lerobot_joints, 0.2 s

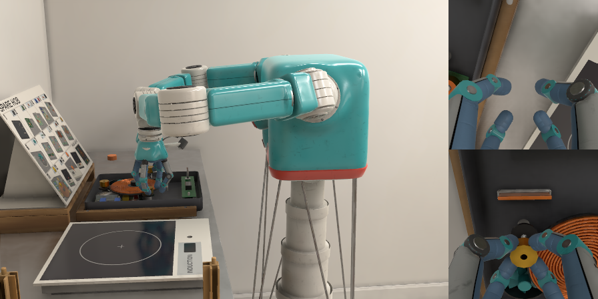R joints 81 34 -76 89 -95 85 -161, 476 -89 880, 0 0 -100, 63 78 0, 20, tips 0 -16 123, 16 0 122, 0 18 122, -17 0 122. L joints 77 53 -74 110 -93 85 -124, 425 180 901, -1 0 -100, -96 28 0, 36, tips 0 25 123, 25 0 123, 0 -25 123, -24 0 123. Torso joints 421. Base. Camera 214 1383 1296, 2 -97 -24, -100 -2 0
{"right_j1.pos": 80.9, "right_j2.pos": 33.8, "right_j3.pos": -75.7, "right_j4.pos": 88.5, "right_j5.pos": -95.4, "right_j6.pos": 84.5, "right_j7.pos": -160.7, "right_grip.pos": 16, "right_thumb_x.pos": 0.0, "right_thumb_y.pos": -15.5, "right_thumb_z.pos": 123.0, "right_index_x.pos": 16.5, "right_index_y.pos": 0.0, "right_index_z.pos": 122.1, "right_middle_x.pos": 0.0, "right_middle_y.pos": 17.9, "right_middle_z.pos": 122.3, "right_ring_x.pos": -17.0, "right_ring_y.pos": 0.0, "right_ring_z.pos": 122.1, "left_j1.pos": 77.4, "left_j2.pos": 53.0, "left_j3.pos": -73.8, "left_j4.pos": 110.1, "left_j5.pos": -93.0, "left_j6.pos": 84.6, "left_j7.pos": -123.9, "left_grip.pos": 29, "left_thumb_x.pos": 0.0, "left_thumb_y.pos": 25.0, "left_thumb_z.pos": 123.0, "left_index_x.pos": 25.0, "left_index_y.pos": 0.0, "left_index_z.pos": 123.2, "left_middle_x.pos": 0.0, "left_middle_y.pos": -24.5, "left_middle_z.pos": 122.9, "left_ring_x.pos": -24.5, "left_ring_y.pos": 0.0, "left_ring_z.pos": 122.6, "t1.pos": 421.4, "forward.pos": 0.0, "left.pos": 0.0, "turn_left.pos": 0.0}

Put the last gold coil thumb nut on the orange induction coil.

{"right_j1.pos": 80.6, "right_j2.pos": 33.4, "right_j3.pos": -75.8, "right_j4.pos": 87.7, "right_j5.pos": -95.2, "right_j6.pos": 84.4, "right_j7.pos": -161.3, "right_grip.pos": 4, "right_thumb_x.pos": -1.0, "right_thumb_y.pos": 1.5, "right_thumb_z.pos": 113.8, "right_index_x.pos": -6.6, "right_index_y.pos": 1.0, "right_index_z.pos": 108.1, "right_middle_x.pos": -3.0, "right_middle_y.pos": -6.0, "right_middle_z.pos": 108.3, "right_ring_x.pos": 7.0, "right_ring_y.pos": 1.0, "right_ring_z.pos": 107.1, "left_j1.pos": 77.4, "left_j2.pos": 53.0, "left_j3.pos": -73.8, "left_j4.pos": 110.1, "left_j5.pos": -93.0, "left_j6.pos": 84.6, "left_j7.pos": -123.8, "left_grip.pos": 29, "left_thumb_x.pos": 0.0, "left_thumb_y.pos": 24.5, "left_thumb_z.pos": 123.1, "left_index_x.pos": 24.6, "left_index_y.pos": 0.0, "left_index_z.pos": 123.4, "left_middle_x.pos": 0.0, "left_middle_y.pos": -25.1, "left_middle_z.pos": 122.7, "left_ring_x.pos": -24.6, "left_ring_y.pos": 0.0, "left_ring_z.pos": 122.6, "t1.pos": 421.4, "forward.pos": 0.0, "left.pos": 0.0, "turn_left.pos": 0.0}
